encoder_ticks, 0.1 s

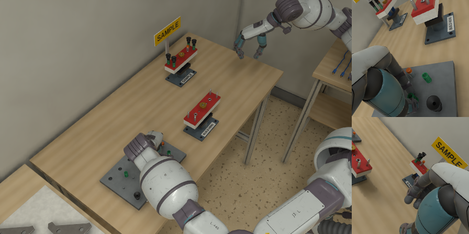R joints 128 41 -63 115 80 -86 39, 679 -37 239, 0 0 -100, 83 56 0, 40, tips 22 27 153, 34 88 155, 9 89 154. L joints -27 96 63 96 122 -61 -49, 677 524 43, 3 -4 -100, -62 79 -5, 0, tips 21 -43 153, 24 -72 155, 9 -54 87. Torso joints 283. Camera 92 997 1123, 47 -47 -75, -71 -71 0
3506,2514,1329,3362,2958,1064,2496,40,22,27,153,34,88,155,9,89,154,1741,3136,2765,3137,3432,1354,1492,0,21,-43,153,24,-72,155,9,-54,87,283

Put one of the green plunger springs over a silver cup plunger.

3506,2515,1330,3362,2958,1064,2496,41,22,28,153,34,88,155,9,89,155,1744,3136,2766,3137,3432,1351,1495,0,22,-48,151,25,-66,153,9,-54,84,283
